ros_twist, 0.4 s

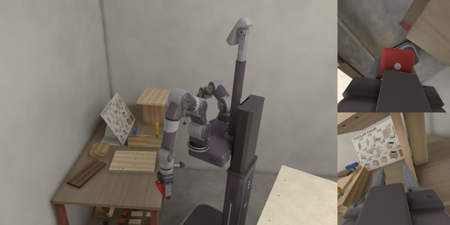R 609 -305 896, 87 49 -7, 47 -86 -19, 46. L 88 470 930, 1 1 -100, 77 -64 0, 46. Base. Camera -517 1320 1908, 51 -73 -45, -82 -57 0

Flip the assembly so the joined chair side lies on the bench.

right_twist: {linear: {x: 0.062, y: -0.077, z: 0.017}, angular: {x: -0.34, y: -0.31, z: -0.15}}
right_gripper: {position: 0.046}
left_twist: {linear: {x: 0.000, y: 0.000, z: 0.000}, angular: {x: 0.00, y: 0.00, z: 0.00}}
left_gripper: {position: 0.036}
cmd_vel: {linear: {x: 0.000, y: 0.000}, angular: {z: 0.000}}
